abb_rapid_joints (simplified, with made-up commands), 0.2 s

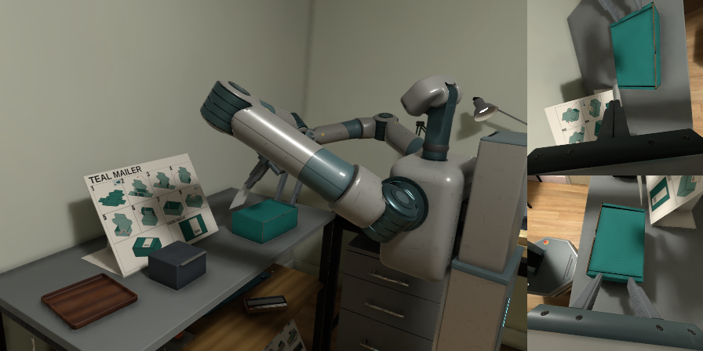R joints 107 42 -109 102 -62 59 -40, 602 -118 868, -1 46 -89, 100 3 0, 59. L joints 126 31 -109 127 -101 77 10, 585 118 984, 59 3 -81, -80 -4 -59, 0. Torso joints 541. Camera -250 1096 1369, 60 -75 -27, -77 -63 5
T_ROB_R: MoveAbsJ [107.1,41.6,-108.6,102.2,-61.5,58.5,-40.0], v10, fine, tool0;
T_ROB_R: g_MoveTo 58.7;
T_ROB_L: MoveAbsJ [126.0,31.1,-108.5,127.1,-101.5,77.3,10.0], v10, fine, tool0;
T_ROB_L: g_MoveTo 0.0;
Set_torso [541.0];

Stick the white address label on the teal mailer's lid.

T_ROB_R: MoveAbsJ [106.7,40.9,-109.8,102.4,-63.3,58.0,-39.1], v50, fine, tool0;
T_ROB_L: MoveAbsJ [124.6,22.8,-107.1,122.0,-101.7,77.3,12.8], v300, fine, tool0;
Set_torso [539.5];
